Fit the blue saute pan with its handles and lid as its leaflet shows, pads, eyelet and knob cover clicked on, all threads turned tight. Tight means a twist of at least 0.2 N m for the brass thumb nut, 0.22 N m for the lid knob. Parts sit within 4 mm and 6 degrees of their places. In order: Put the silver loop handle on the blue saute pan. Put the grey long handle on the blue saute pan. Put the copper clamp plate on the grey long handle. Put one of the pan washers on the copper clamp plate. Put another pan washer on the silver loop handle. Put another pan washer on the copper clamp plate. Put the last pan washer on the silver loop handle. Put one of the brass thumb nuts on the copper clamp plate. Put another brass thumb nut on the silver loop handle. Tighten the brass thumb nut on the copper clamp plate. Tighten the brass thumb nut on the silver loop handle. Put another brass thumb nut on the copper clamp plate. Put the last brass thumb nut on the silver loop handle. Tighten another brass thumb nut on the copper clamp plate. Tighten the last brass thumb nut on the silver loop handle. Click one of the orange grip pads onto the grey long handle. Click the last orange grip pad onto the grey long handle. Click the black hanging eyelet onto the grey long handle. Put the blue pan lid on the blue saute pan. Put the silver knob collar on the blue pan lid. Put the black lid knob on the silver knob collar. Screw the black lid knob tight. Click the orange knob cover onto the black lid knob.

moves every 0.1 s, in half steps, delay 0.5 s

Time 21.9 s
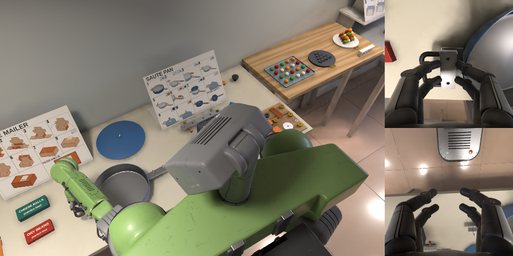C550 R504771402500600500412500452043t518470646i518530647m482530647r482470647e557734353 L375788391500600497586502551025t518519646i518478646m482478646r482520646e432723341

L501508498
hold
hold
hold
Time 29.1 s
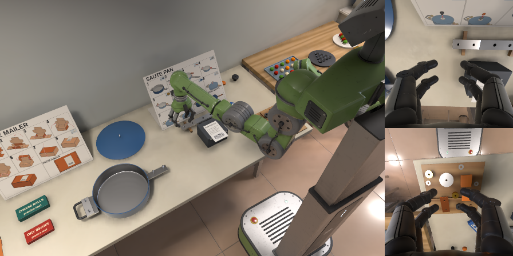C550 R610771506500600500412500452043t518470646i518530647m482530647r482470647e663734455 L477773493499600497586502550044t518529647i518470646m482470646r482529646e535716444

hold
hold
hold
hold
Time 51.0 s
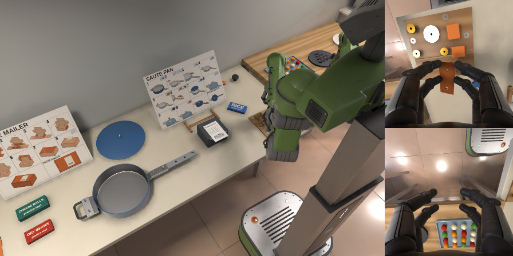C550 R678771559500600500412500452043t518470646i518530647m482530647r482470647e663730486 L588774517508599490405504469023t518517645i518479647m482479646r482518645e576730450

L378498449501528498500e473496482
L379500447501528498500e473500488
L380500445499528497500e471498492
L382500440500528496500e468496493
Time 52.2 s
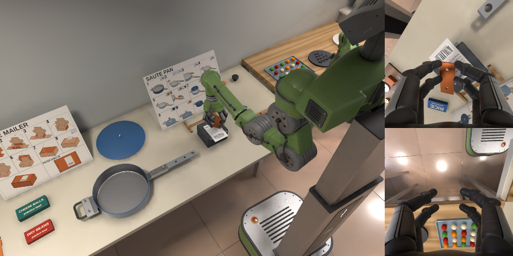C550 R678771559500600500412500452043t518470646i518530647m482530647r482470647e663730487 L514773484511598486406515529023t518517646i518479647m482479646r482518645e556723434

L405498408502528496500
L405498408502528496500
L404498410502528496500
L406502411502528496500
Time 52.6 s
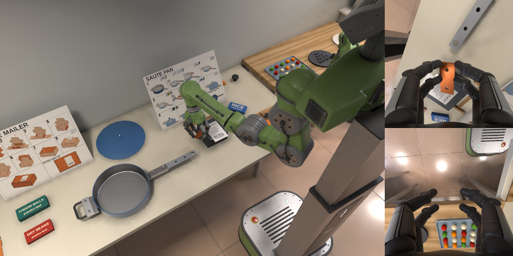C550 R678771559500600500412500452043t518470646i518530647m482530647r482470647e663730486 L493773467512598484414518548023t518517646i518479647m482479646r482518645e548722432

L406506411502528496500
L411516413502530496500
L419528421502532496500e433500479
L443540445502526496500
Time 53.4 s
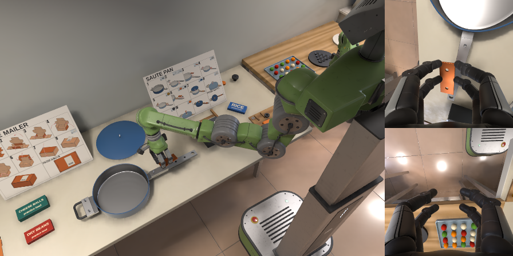C550 R678771559500600500412500452043t518470646i518530647m482530647r482470647e663731487 L454776431514597482442523578023t518517646i518479647m482479646r482518645e522715426

L503500499
hold
R501500498
hold
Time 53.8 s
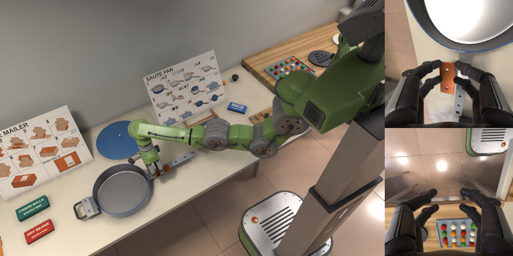C550 R677771559500600500412500452043t518470646i518530647m482530647r482470647e663731487 L448783426515597481452524585023t518517646i518479647m482479646r482518645e514717424

hold
hold
hold
L504498500
L506496501
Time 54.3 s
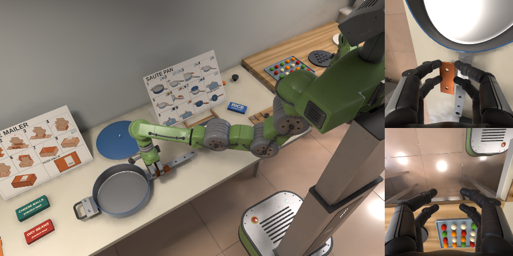C550 R678771559500600500412500452043t518470646i518530647m482530647r482470647e663731487 L448784426514597481452523585023t518517646i518479647m482479646r482518645e515717424

hold
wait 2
L494502515
L485506529499500502500
L481508533
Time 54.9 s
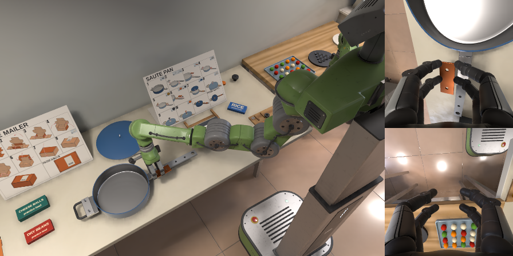C550 R678771559500600500412500452043t518470646i518530647m482530647r482470647e663731487 L448784426514597481452523585023t518517646i518479647m482479646r482518645e515717424

L485508530
L492508518
L499510506
L501512498
L503512497t500490497i500521491m500520492r500486495
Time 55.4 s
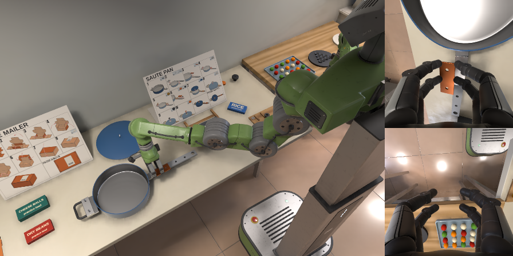C550 R678771559500600500412500452043t518470646i518530647m482530647r482470647e663731487 L446784429514597481452523585023t518517646i518479647m482479646r482518645e513717425

L503512497
hold
hold
L503512497
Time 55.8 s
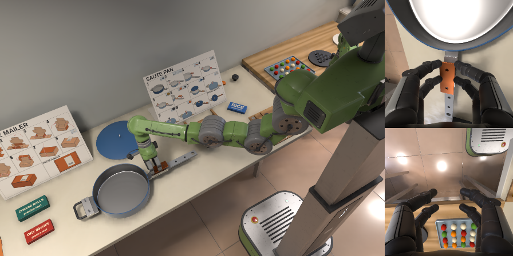C550 R677771559500600500412500452043t518470646i518530647m482530647r482470647e663731487 L444787433513597481452523584023t518517646i518479647m482479646r482518645e510717428

hold
L503506499
L502500501
L500500500
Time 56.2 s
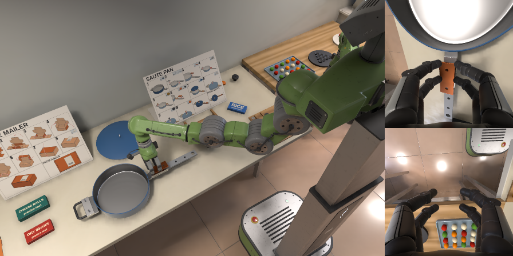C550 R678771559500600500412500452043t518470646i518530647m482530647r482470647e663731487 L444787433512597481451523584023t518517646i518478647m482478647r482517645e510717428

L500500496
L501500492
L504500491
L507500494
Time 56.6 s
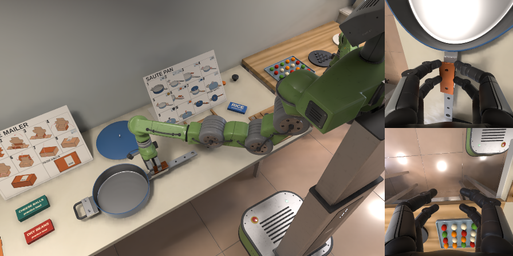C550 R678771559500600500412500452043t518470646i518530647m482530647r482470647e663731487 L444787433513597481452523584023t518517646i518478647m482478647r482517645e510717428

L508500497
L509500500
L507500503
L505500504
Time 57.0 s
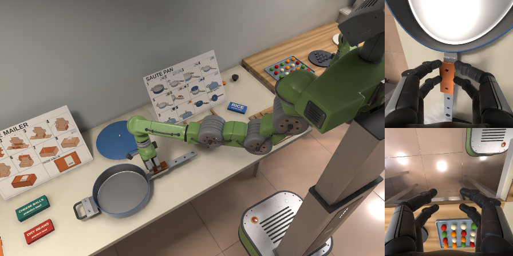C550 R678771559500600500412500452043t518470646i518530647m482530647r482470647e663731487 L443787433513597481452523584023t518517646i518478647m482479647r482517645e510717428

L500500504
L498500504
L497500501
L499500497m500521491r500487496
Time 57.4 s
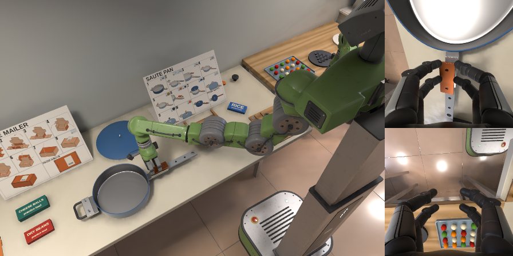C550 R678771559500600500412500452043t518470646i518530647m482530647r482470647e663731487 L444787433513597481452523585023t518517646i518478647m482479647r482517645e511717427

L501502494
L501508494
L502512495
L502512496
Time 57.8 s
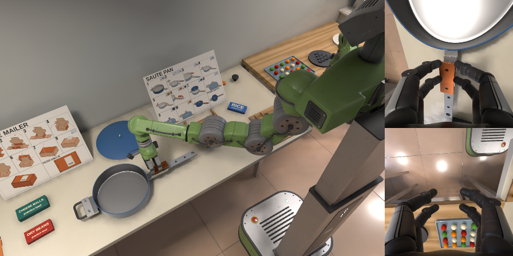C550 R678771559500600500412500452043t518470646i518530647m482530647r482470647e663731487 L444787434513597481452523584023t518517646i518478647m482478647r482517645e511717428

hold
L502512496
hold
hold
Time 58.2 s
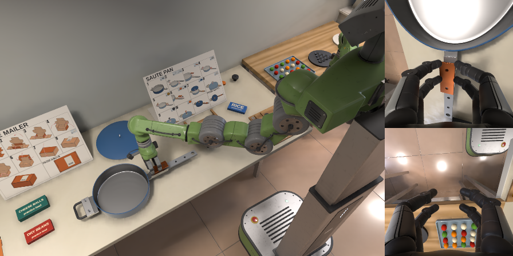C550 R678771559500600500412500452043t518470646i518530647m482530647r482470647e663731487 L444787433513597481452523584023t518517646i518478647m482479646r482518645e510717428

L502502496
L500490500
L493484512
L484480526
L484482532
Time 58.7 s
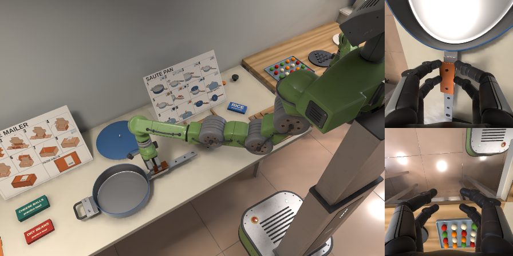C550 R678771559500600500412500452043t518470646i518530647m482530647r482470647e663731487 L444787433513597481452523584023t518517646i518478646m482479646r482518645e510717428

L485484529
L493488516
hold
hold
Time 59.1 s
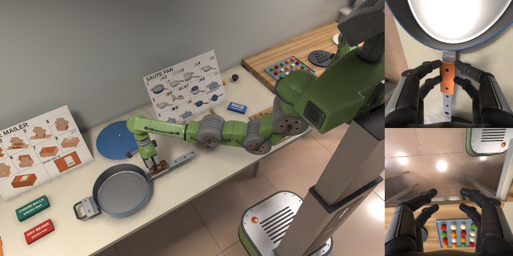C550 R677771559500600500412500452043t518470646i518530647m482530647r482470647e663731487 L443785435513597481452523584023t518518646i518479647m482479646r482518646e510716428

hold
L509504484
L517508470
L522510464501500498500
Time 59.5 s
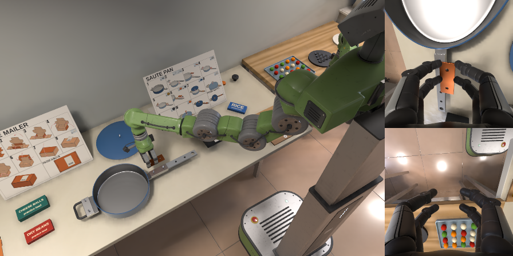C550 R678771559500600500412500452043t518470646i518530647m482530647r482470647e663731487 L440783440513597481452523584023t518518646i518479647m482479646r482518646e505712432

L519508467
L511510479
L506512492
L503514499
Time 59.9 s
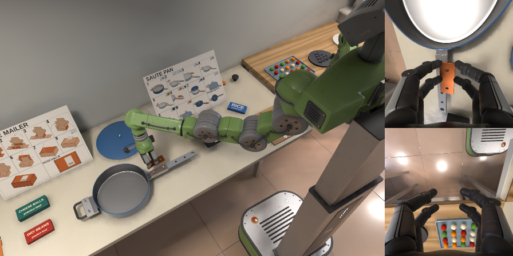C550 R678771559500600500412500452043t518470646i518530647m482530647r482470647e663731487 L441784438513597481452523584023t518518646i518479647m482479646r482518646e506713431

L502512501
L504512502
L504512500
hold
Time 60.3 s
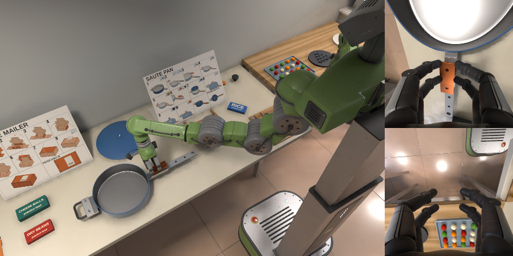C550 R678771559500600500412500452043t518470646i518530647m482530647r482470647e663731487 L443786433514597481452523585023t518518646i518479647m482479646r482518646e510716427

hold
L504506502
L501500503
hold
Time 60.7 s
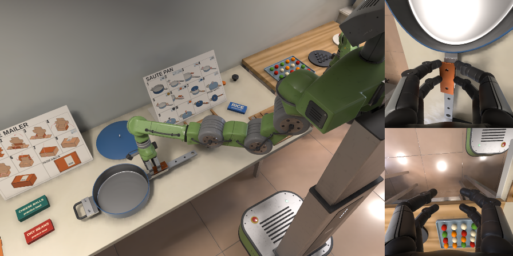C550 R678771559500600500412500452043t518470646i518530647m482530647r482470647e663731487 L443787433513597481452523584023t518517646i518478647m482479646r482518645e509717428

L501500498
L502498495501500498500
L505494493
hold
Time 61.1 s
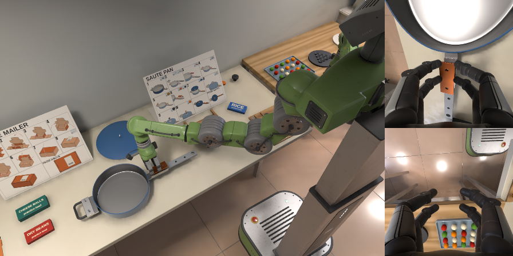C550 R678771559500600500412500452043t518470646i518530647m482530647r482470647e663731487 L443787433513597481452523584023t518517646i518478647m482479646r482518645e509717428

L508498497
L509498500
L510498502t500488495m500518492r500484494
L509498504
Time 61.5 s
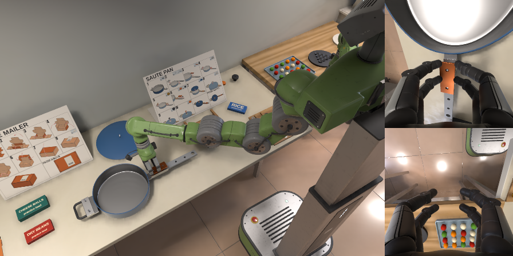C550 R677771559500600500412500452043t518470646i518530647m482530647r482470647e663731487 L443787433515597481452524585023t518518646i518479646m482479646r482518646e509716428

L507498505
L505498504
L503498503
L504498502500500500500
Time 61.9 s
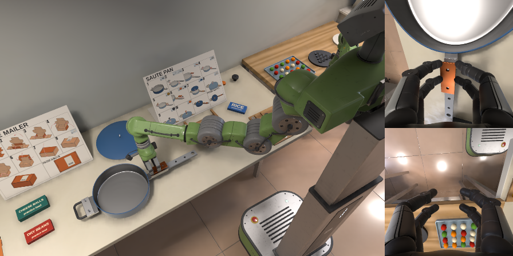C550 R677771559500600500412500452043t518470646i518530647m482530647r482470647e663731487 L443787433514597481452523585024t518519646i518480646m482480646r482519646e509717427

L504498500
L505504498
L504508500
L506506501
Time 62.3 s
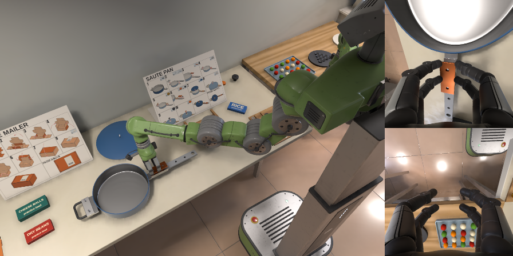C550 R677771559500600500412500452043t518470646i518530647m482530647r482470647e663731487 L443787433514597481452524585024t518518646i518479646m482479646r482519646e509717428

L506502501
hold
hold
L504512500
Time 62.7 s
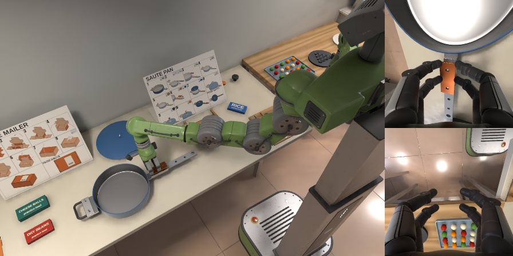C550 R678771559500600500412500452043t518470646i518530647m482530647r482470647e663731487 L443788433514597481452524585023t518518646i518479646m482479646r482519646e509717428

L504522500
L504518500
hold
hold
hold
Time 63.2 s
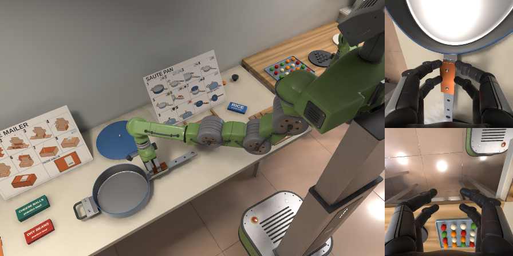C550 R677771559500600500412500452043t518470646i518530647m482530647r482470647e663731487 L443789433514597481452524585023t518518646i518479646m482479646r482519646e509717428

L505504502
L504500502
L502500501
L503500499m500520492r500487496
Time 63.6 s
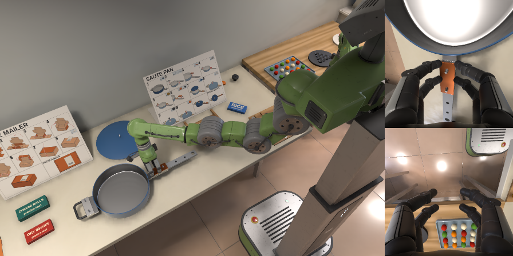C550 R678771559500600500412500452043t518470646i518530647m482530647r482470647e663731487 L443791433514597481452523585023t518518645i518479646m482479646r482518645e509718428

L502500496
L504500495
L507500494
L509498495
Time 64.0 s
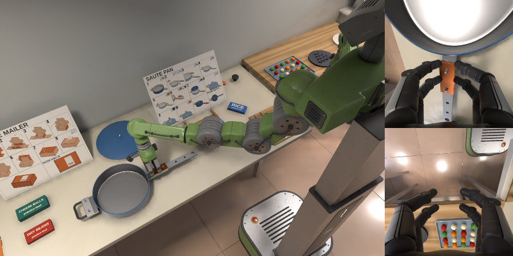C550 R678771559500600500412500452043t518470646i518530647m482530647r482470647e663731487 L443791433514597481452524585023t518517645i518478646m482479646r482518645e509718428

L510498498
L511498500r500484494
L509500504
L507500505
